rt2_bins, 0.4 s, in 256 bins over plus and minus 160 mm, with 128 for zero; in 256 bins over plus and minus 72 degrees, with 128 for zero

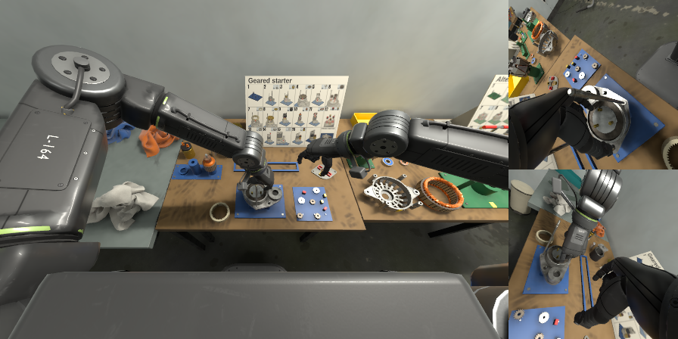R 407 -168 216, 0 0 -100, 58 82 0, 41, tips 13 3 104, 13 76 105, 5 36 62, -8 34 55, -17 33 50. L 396 -7 115, 12 39 -91, 0 92 40, 42, tips 12 -2 105, 13 -77 105, 5 -37 62, -8 -34 56, -18 -33 49. Base. Head 0 56. Camera 125 -1 625, 56 0 -83, 0 -100 0

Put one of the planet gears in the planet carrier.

0 128 128 128 128 128 128 126 128 128 128 128 128 128 128 128 128 128 128 128 128 128 128 128 127 128 128 128 128 122 128 128 128 128 128 128 128 128 128 128 128 128 128 128 129 128 128 128 128 128
